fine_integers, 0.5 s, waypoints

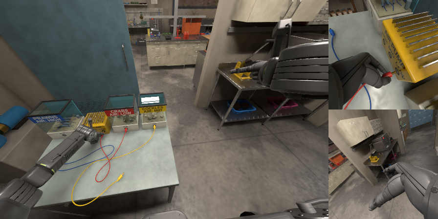R 445 -319 530, 87 16 -47, 13 -99 -10, 81, tips 13 -10 103, 18 89 104, 3 90 105, -11 90 102, -24 88 86. L 614 359 44, 53 -42 -74, 0 -87 50, 5, tips 15 -25 104, 13 -48 106, 6 -38 54, -8 -35 48, -18 -35 44. Base. Camera 135 -11 684, 72 -10 -68, -13 -99 0
44475,-31863,52999,-25633,-928,-15306,8060,1252,-1037,10329,1775,8899,10427,330,8962,10528,-1055,8991,10218,-2364,8786,8575,61376,35898,4394,25309,1962,7234,495,1528,-2544,10423,1328,-4847,10568,560,-3752,5390,-811,-3545,4796,-1785,-3506,4362,0,0,0

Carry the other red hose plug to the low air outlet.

44492,-31875,52990,-25636,-934,-15313,8060,1252,-1034,10329,1776,8898,10428,329,8961,10529,-1056,8989,10218,-2364,8784,8576,62193,35977,4392,25314,1962,7232,0,1525,-3265,10236,1454,-4062,10334,558,-3754,5404,-820,-3590,4789,-1756,-3508,4376,5,3,0
